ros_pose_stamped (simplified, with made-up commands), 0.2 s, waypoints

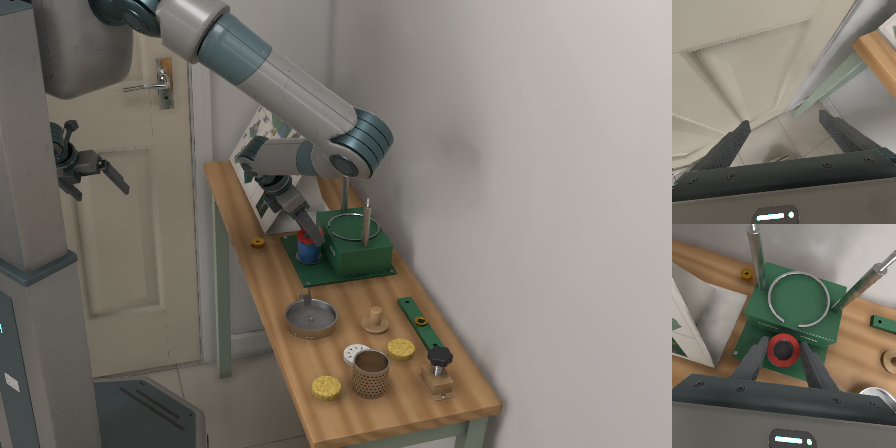R 408 -349 77, 47 -22 -86, -43 -90 -1, 58. L 317 284 -12, 58 6 -81, 47 -84 27, 128. Base. Camera -865 -1281 1059, 71 48 -52, 59 -81 5
right_pose: {position: {x: 0.4076, y: -0.3490, z: 0.0769}, orientation: {x: 0.939, y: -0.216, z: 0.261, w: 0.056}}
right_gripper: {position: 0.0583}
left_pose: {position: {x: 0.3171, y: 0.2842, z: -0.0117}, orientation: {x: 0.912, y: 0.274, z: 0.300, w: 0.057}}
left_gripper: {position: 0.1280}
base: {forward: 0.0000, left: 0.0000, turn_left: 0.000}

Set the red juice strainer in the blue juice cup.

right_pose: {position: {x: 0.4076, y: -0.3491, z: 0.0679}, orientation: {x: 0.939, y: -0.216, z: 0.261, w: 0.056}}
right_gripper: {position: 0.0543}
left_pose: {position: {x: 0.3173, y: 0.2841, z: -0.0118}, orientation: {x: 0.912, y: 0.274, z: 0.300, w: 0.057}}
base: {forward: 0.0000, left: 0.0001, turn_left: 0.000}
